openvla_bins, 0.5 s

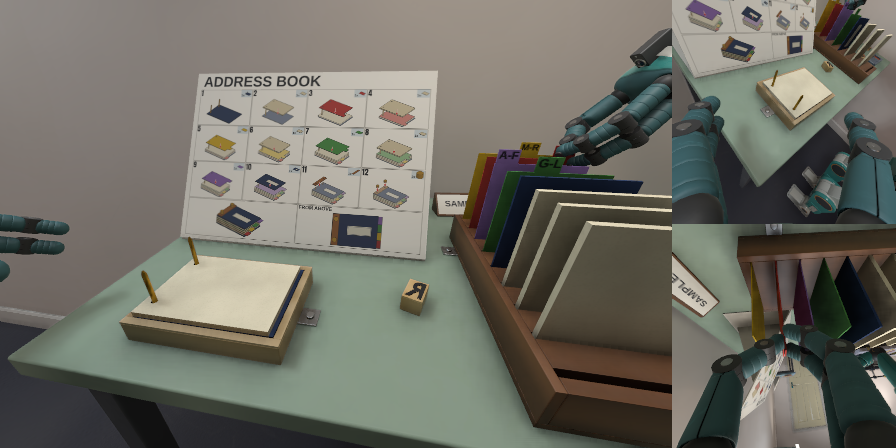R 305 -93 335, -65 67 36, -12 38 -92, 0, tips 0 -6 144, 12 6 146, -12 6 146. L -284 23 233, 79 19 58, 57 11 -81, 126, tips 0 75 145, 12 -74 147, -12 -74 147. Base. Head 6 27. Camera 232, 0 -89 -45

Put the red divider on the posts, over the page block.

126 95 112 128 127 130 0 128 128 128 128 128 128 128 128 128 128 128 128 128 128 128 255 128 128 128 128 128 128 128 128 128 128 128 128 128 128
